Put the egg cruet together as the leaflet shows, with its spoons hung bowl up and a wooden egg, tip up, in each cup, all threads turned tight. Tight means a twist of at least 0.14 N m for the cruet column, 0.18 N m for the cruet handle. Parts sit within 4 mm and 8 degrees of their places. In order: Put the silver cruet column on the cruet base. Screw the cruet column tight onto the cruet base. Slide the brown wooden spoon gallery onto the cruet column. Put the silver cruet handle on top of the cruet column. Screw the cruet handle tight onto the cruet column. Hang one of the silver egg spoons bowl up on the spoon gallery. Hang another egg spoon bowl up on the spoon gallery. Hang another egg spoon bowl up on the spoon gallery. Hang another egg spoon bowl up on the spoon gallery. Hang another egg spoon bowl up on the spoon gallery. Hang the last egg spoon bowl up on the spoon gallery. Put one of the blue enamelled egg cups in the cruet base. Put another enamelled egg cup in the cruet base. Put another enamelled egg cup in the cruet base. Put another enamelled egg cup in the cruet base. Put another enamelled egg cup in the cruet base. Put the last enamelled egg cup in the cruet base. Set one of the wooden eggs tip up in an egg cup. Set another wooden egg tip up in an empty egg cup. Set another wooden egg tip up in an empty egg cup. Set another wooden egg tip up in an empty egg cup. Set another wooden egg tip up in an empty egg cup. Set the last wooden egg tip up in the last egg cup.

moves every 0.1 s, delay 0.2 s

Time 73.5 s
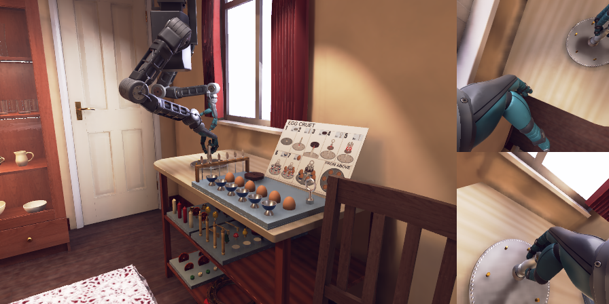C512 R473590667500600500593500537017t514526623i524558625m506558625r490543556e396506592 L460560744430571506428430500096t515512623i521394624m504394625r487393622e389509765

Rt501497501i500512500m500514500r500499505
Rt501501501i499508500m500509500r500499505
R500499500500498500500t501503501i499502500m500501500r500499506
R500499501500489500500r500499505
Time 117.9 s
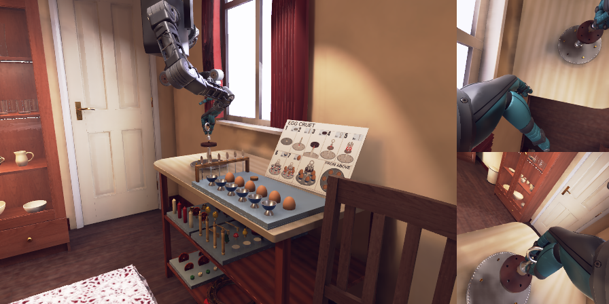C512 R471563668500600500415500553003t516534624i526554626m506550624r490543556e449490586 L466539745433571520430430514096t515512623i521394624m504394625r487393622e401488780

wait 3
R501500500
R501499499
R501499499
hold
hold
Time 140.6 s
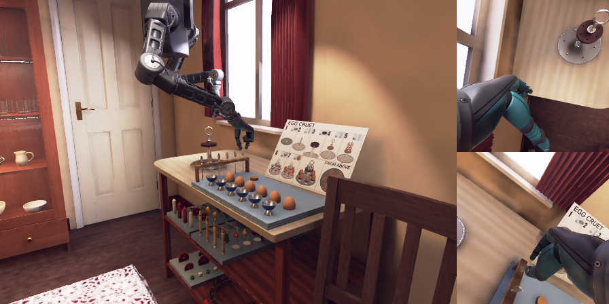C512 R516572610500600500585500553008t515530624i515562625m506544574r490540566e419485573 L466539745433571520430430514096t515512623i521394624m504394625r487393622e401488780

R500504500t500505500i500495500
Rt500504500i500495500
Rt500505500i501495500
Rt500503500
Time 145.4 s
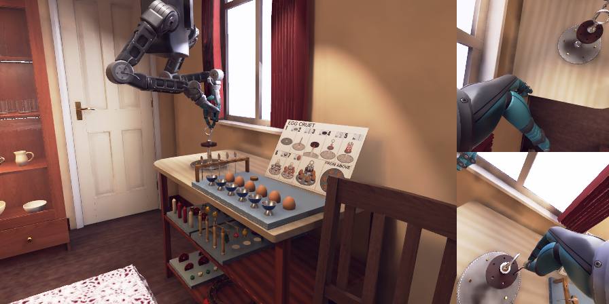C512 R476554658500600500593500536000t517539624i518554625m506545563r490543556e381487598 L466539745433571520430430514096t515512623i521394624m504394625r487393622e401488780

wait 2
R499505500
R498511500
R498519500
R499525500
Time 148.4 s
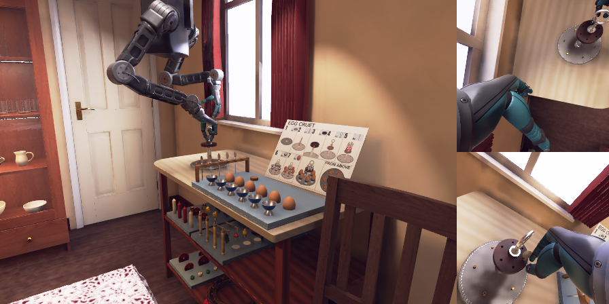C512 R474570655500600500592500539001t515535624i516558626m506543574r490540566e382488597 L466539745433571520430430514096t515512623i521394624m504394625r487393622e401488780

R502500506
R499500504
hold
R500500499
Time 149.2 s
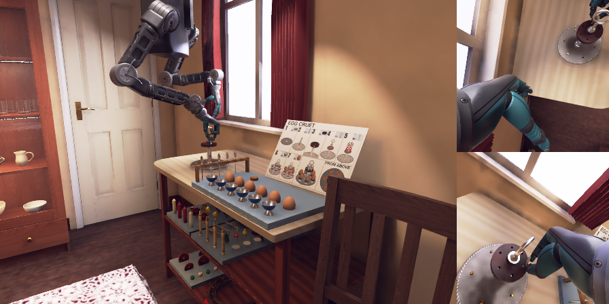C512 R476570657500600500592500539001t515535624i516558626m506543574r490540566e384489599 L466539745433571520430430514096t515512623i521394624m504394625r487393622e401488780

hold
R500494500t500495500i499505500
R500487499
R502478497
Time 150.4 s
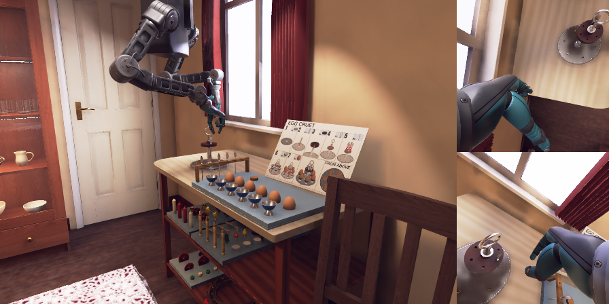C512 R485559642500600500590500544008t515530624i515563625m506544574r490540566e392483581 L466539745433571520430430514096t515512623i521394624m504394625r487393622e401488780

R527507454500496500500
R528507454500496500500
R527509455500497500500
R523513462500497500500
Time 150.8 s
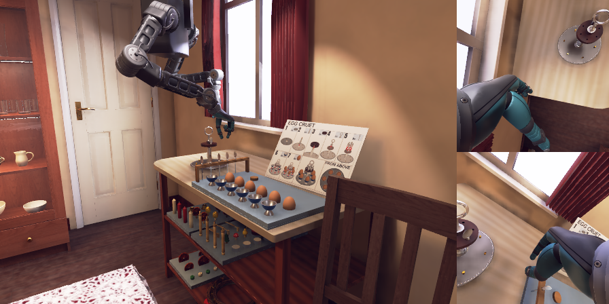C512 R495562623500600500587500549008t515530624i515563625m506544574r490540566e405476567 L466539745433571520430430514096t515512623i521394624m504394625r487393622e401488780

R518517469
R511517481500499500500
R505514490500499500500
R501508497
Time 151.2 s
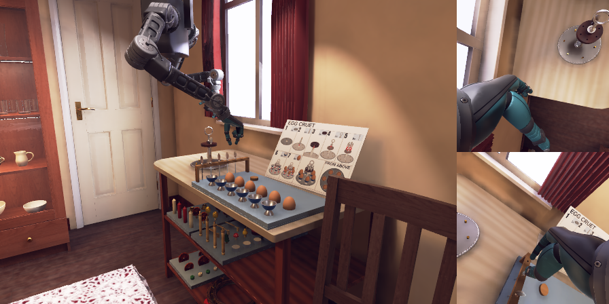C512 R505567606500600500585500552008t515530624i515563625m506544574r490540566e416470560 L466539745433571520430430514096t515512623i521394624m504394625r487393622e401488780

hold
hold
hold
hold
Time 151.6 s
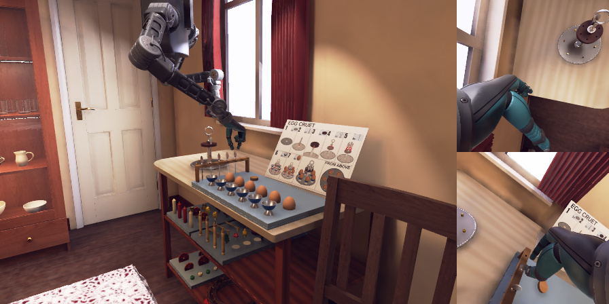C512 R506571603500600500585500553008t515530624i515563625m506544574r490540566e419471561 L466539745433571520430430514096t515512623i521394624m504394625r487393622e401488780

R500500501
R500501501
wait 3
R499502500
R499506500
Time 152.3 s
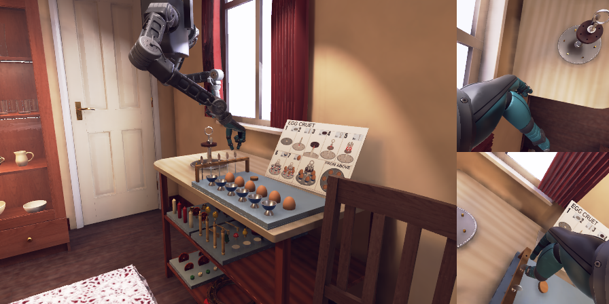C512 R506571603500600500585500553008t515530624i515563625m506544574r490540566e419471561 L466539745433571520430430514096t515512623i521394624m504394625r487393622e401488780

R499511500
R500514500t500505500i500495500
R500512500
R500508500t500505500i501494500
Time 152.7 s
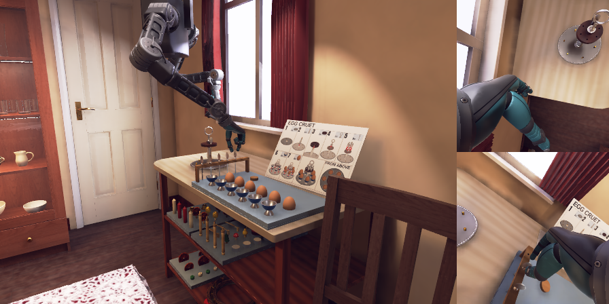C512 R506574603500600500585500553008t515530624i515563625m506544574r490540566e419472562 L466539745433571520430430514096t515512623i521394624m504394625r487393622e401488780

R500504499t500504500i501494500
Rt500504500i501495500
R500500500t500504500i501494500
Rt500501500i500498500
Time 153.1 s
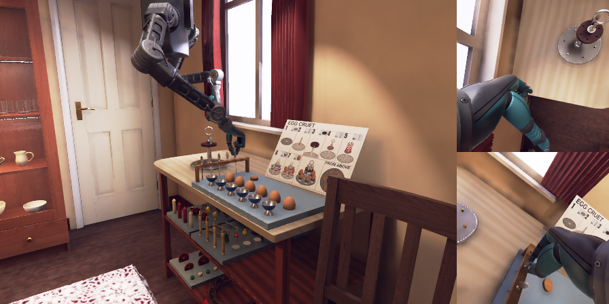C512 R506577603500600500585500553000t515536624i516557626m506543574r490540566e420474563 L466539745433571520430430514096t515512623i521394624m504394625r487393622e401488780

Rt501504498i501494497
Rt501509496i501489495m500500497r500500497
Rt501513495i502487494
Ri502488496m500500497r500500497
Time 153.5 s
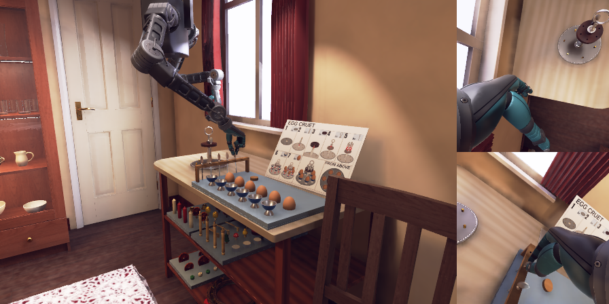C512 R506577603500600500585500553000t515537625i517554626m506543574r490540566e420474563 L466539745433571520430430514096t515512623i521394624m504394625r487393622e401488780

R500499500m500500497r500500497
R500494500m500500497
R500485499i502488495m500500497r500500497
R500471499
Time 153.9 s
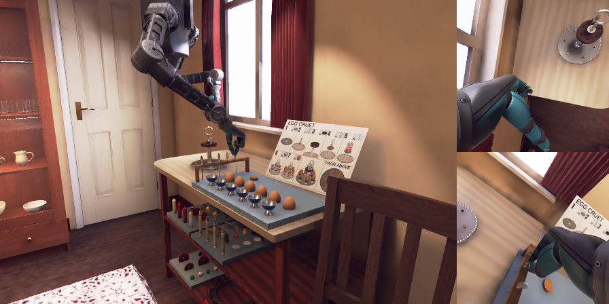C512 R506577603500600500585500553000t515538624i516553626m506544570r490540561e420474563 L466539745433571520430430514096t515512623i521394624m504394625r487393622e401488780

R500459499500501500500m500500497r500501497
R500452500500504500500
R498451502501507500500m500500497r500501498
R492459508501512500500
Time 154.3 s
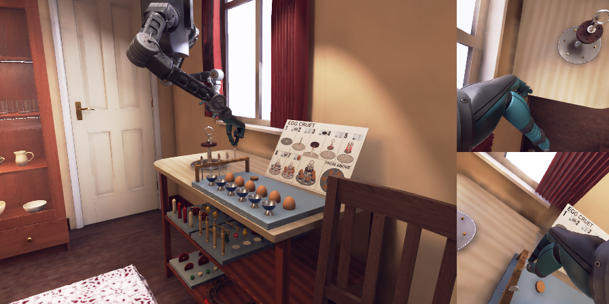C512 R506564603500600500585500552000t515538624i516552625m506544566r490541558e418468559 L466539745433571520430430514096t515512623i521394624m504394625r487393622e401488780

R486469514500516500500t502512496m500501498r500501499
R479482522500519501500
R475490525500520500500
R472496526500520500500
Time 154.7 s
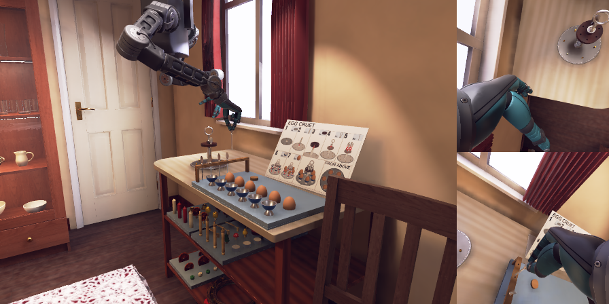C512 R503549606500600500592500538000t515538624i516552625m507544564r490542557e409462556 L466539745433571520430430514096t515512623i521394624m504394625r487393622e401488780

R471498526500520500500
R472498526499520500500
R472498527499520500500
R472498527500519500500
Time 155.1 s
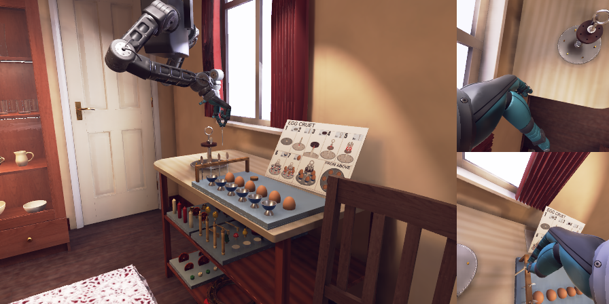C512 R490546618500600501600500507000t515538624i516552625m507545563r490542556e392472569 L466539745433571520430430514096t515512623i521394624m504394625r487393622e401488780

R472498527500519500500
R472498526499519500500
R472499527499520500500
R472499527500519500500e471494554
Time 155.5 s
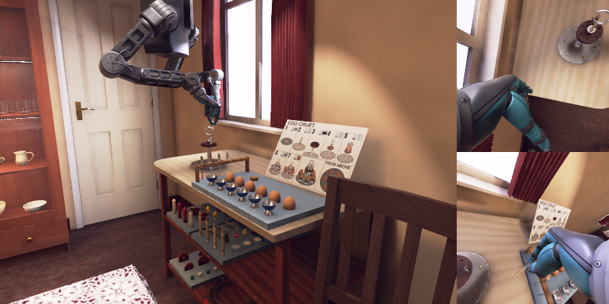C512 R479546630500600501598500478000t515538624i516552625m507545563r490542556e375479592 L466539745433571520430430514096t515512623i521394624m504394625r487393622e401488780

R472500526500519500500e475490550
R474505524499519500500e483491541
R478511522499517500500e493497524
R486514514500511500500e503504503
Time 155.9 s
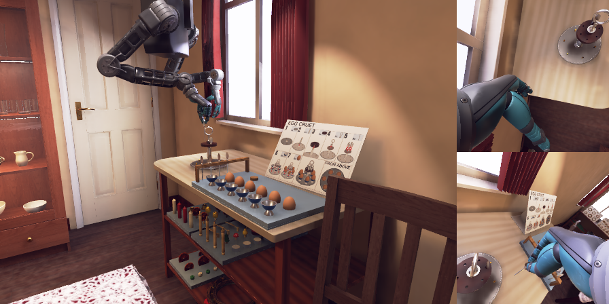C512 R467546641500600501588500452000t515538624i516552625m507545563r490542556e363478615 L466539745433571520430430514096t515512623i521394624m504394625r487393622e401488780

R492514506500506500500e507507491
R497509502e506506491
hold
hold
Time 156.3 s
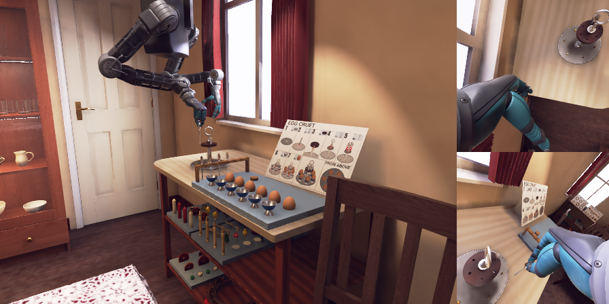C512 R462551646501600500580500440000t515538624i516552625m507545563r490542556e363478620 L466539745433571520430430514096t515512623i521394624m504394625r487393622e401488780

hold
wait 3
R501500499
hold
hold
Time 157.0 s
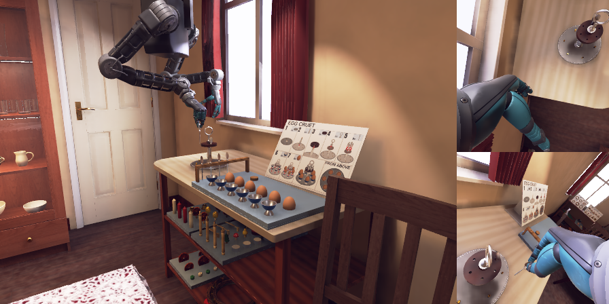C512 R462551646500600500580500440000t515538624i516552625m507545563r490542556e364479619 L466539745433571520430430514096t515512623i521394624m504394625r487393622e401489780

hold
R502500506
R505500513
R508499520e511512508
R509499522e517516502
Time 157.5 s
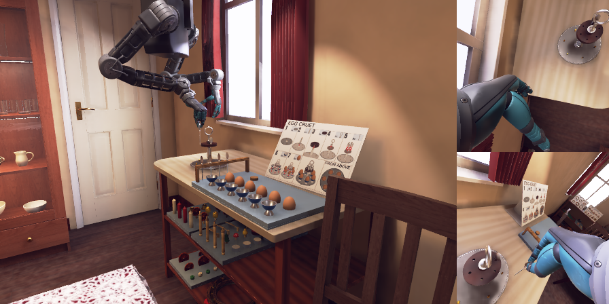C512 R462551646500600500580500440000t515538624i516552625m507545563r490542556e364479619 L466539745433571520430430514096t515512623i521394624m504394625r487393622e401489780

R510500522e521518498
R508502520e520517498
R505502513e513511500
R503502507e506505503
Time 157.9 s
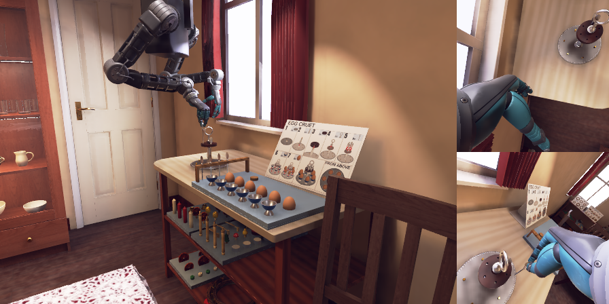C512 R466551655500600500580500440000t515538624i516552625m507545563r490542556e370485621 L466539745433571520430430514096t515512623i521394624m504394625r487393622e401488780

R501503504e503502503
R501504501
R500505500
R500506499
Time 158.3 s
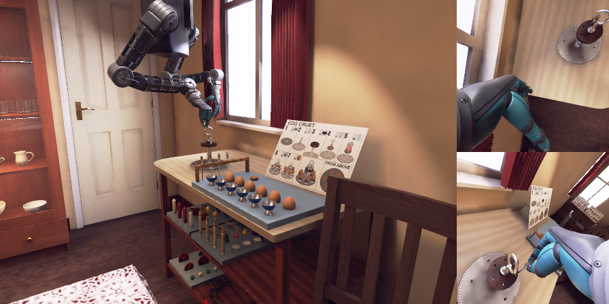C512 R468552659500600500580500440000t515538624i516552625m507545563r490542556e374488621 L466539745433571520430430514096t515512623i521394624m504394625r487393622e401488780

R500504500
Rt503513496i502489496r500501499
hold
hold
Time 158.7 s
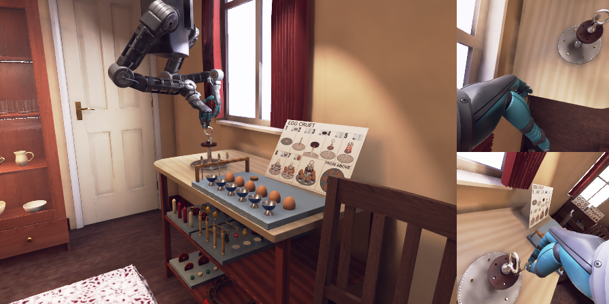C512 R468554659500600500580500440000t515538624i516552625m507545563r490542556e374488621 L466539745433571520430430514096t515512623i521394624m504394625r487393622e401488780

R498504500
R497510499
R497520499
R498526500
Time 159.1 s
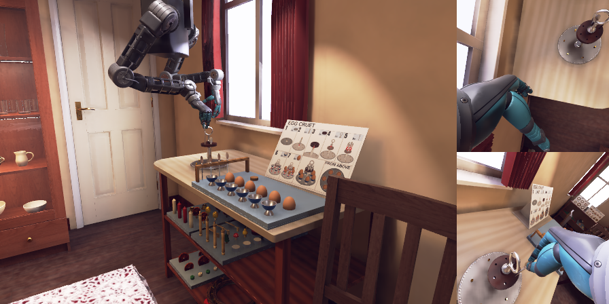C512 R468554659500600500580500440000t516539624i517554626m507545563r490543556e374488621 L466539745433571520430430514096t515512623i521394624m504394625r487393622e401488780

R499527501
R500525501
R500520501e509506497
R500514501t501508497i501490496e510506493
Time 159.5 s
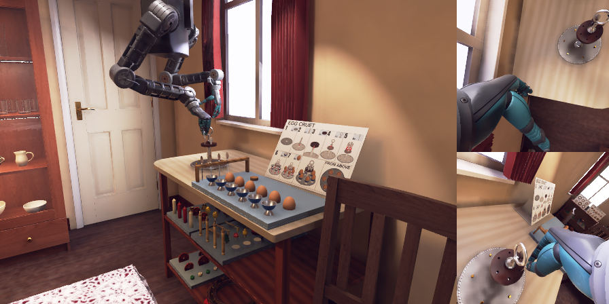C512 R467563659500600500580500440000t516539624i517554626m507545563r490543555e376490621 L466539745433571520430430514096t515512623i521394624m504394625r487393622e401488780

R500507499t500503499i500497499
R499502499t500499500i500501500
Rt500497500i500503500
Rt501496500i500505500
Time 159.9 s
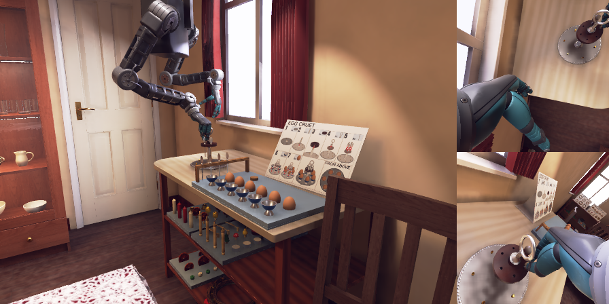C512 R467571659500600500580500440000t515538624i516554626m507545563r490543555e379492620 L466539745433571520430430514096t515512623i521394624m504394625r487393622e401488780

hold
Rt500499500i499504500m500500502r500499502
Rt499499500m500499505r500499505
Rt499501501i500499500m500499511r500497510
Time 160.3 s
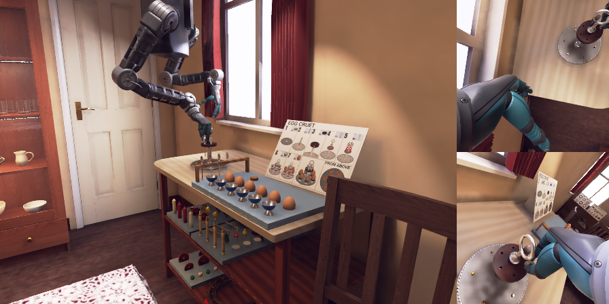C512 R467571659500600500580500440002t516535624i516558626m507545563r490543555e379492620 L466539745433571520430430514096t515512623i521394624m504394625r487393622e401488780

R497499497t500503500i501494499m500499508r500498508
R492499493t500501500i500498500m500500505r500499505
R488500492
R487500495
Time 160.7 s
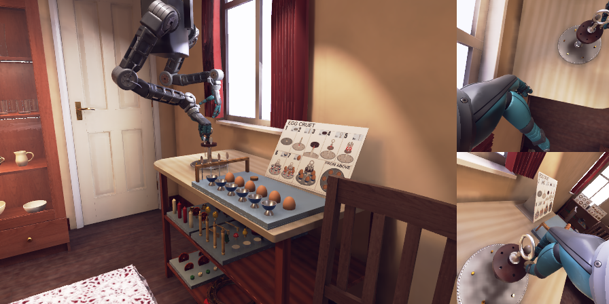C512 R467571659500600500580500440000t515535625i516558625m507543573r490540565e379491619 L466539745433571520430430514096t515512623i521394624m504394625r487393622e401488780

R489500502i500501500
R491500507
R497500509
R504500507
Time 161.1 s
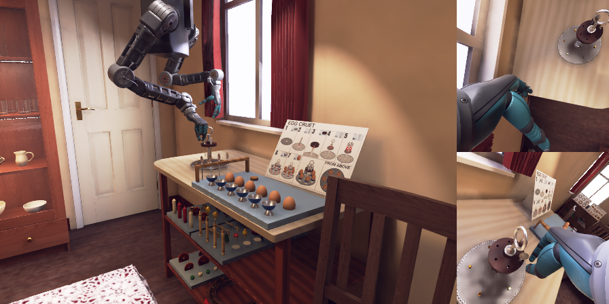C512 R462570657500600500580500440000t515535624i516558626m507543574r490540566e376489617 L466539745433571520430430514096t515512623i521394624m504394625r487393622e401488780

R510500502
R511500497
R510500494
R509500495
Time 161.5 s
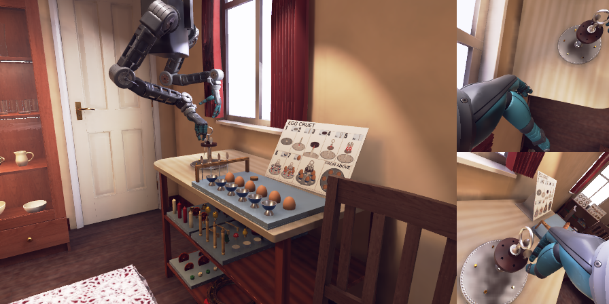C512 R462571660500600500580500440000t515535624i516558625m507543574r490540566e376490619 L466539745433571520430430514096t515512623i521394624m504394625r487393622e401488780

R507500499
R504500502
R502500503
R500500502
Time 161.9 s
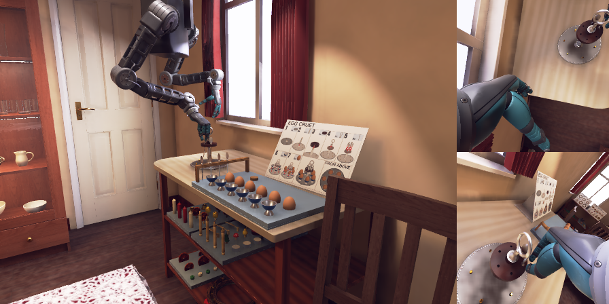C512 R466571658500600500580500440000t515535624i516558625m507543574r490540566e378491619 L466539745433571520430430514096t515512623i521394624m504394625r487393622e401488780

R498500499
R496500496
R496500496
hold
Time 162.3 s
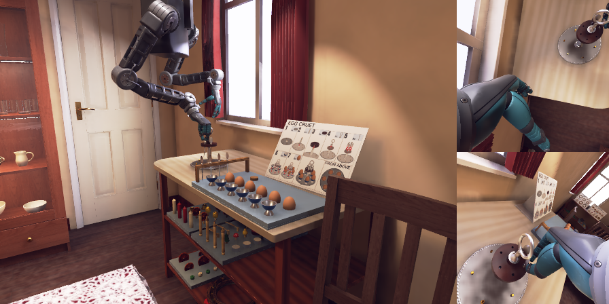C512 R466571658500600500580500440000t515535624i516558625m507543574r490540566e378491620 L466539745433571520430430514096t515512623i521394624m504394625r487393622e401488780

hold
hold
R500493499t500495500i499505500
R501486499500499500500
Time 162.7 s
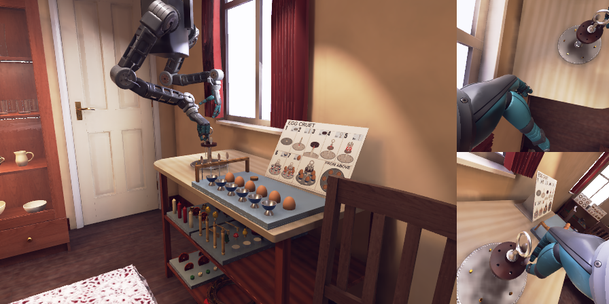C512 R465571658500600500580500440000t515535624i516558625m507543574r490540566e377490619 L466539745433571520430430514096t515512623i521394624m504394625r487393622e401488780

R501481498500494500500e498496485
R502480497500488500500
R503484494500483500500i500501500
R504490493500481500500
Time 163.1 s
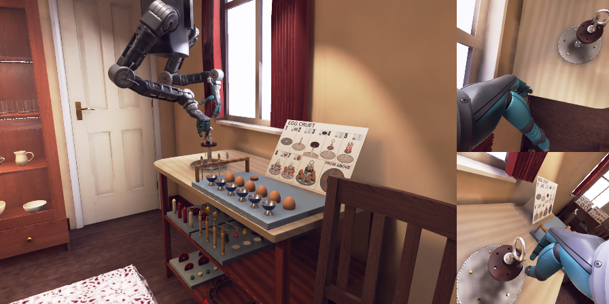C512 R465565657500600500583500444007t515531624i515562625m507543574r490540566e376489616 L466539745433571520430430514096t515512623i521394624m504394625r487393622e401488780

R505494492500480500500
R505497491500480500500
R505498490500480500500
R505499490501480500500
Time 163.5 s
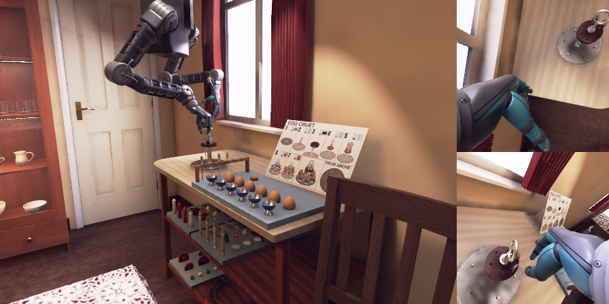C512 R467561654500600500594500465008t515531624i515563625m507543574r490540566e378487603 L466539745433571520430430514096t515512623i521394624m504394625r487393622e401488780

R506500490501480500500
R505501490500481500500
R505501491500481500500
R505501491500480500500
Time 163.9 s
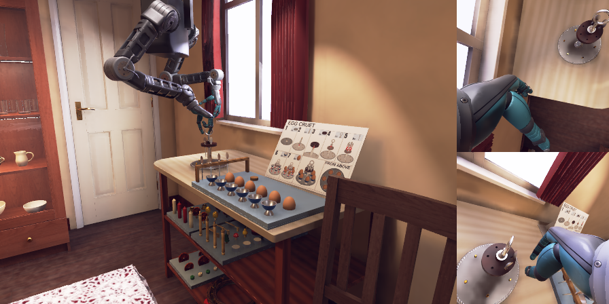C512 R469560650500600500600500497008t515531624i515563625m507543574r490540566e384484589 L466539745433571520430430514096t515512623i521394624m504394625r487393622e401488780

R506501490500480500500
R505501490501480500500
R505502490501480501500
R505502489500480501500
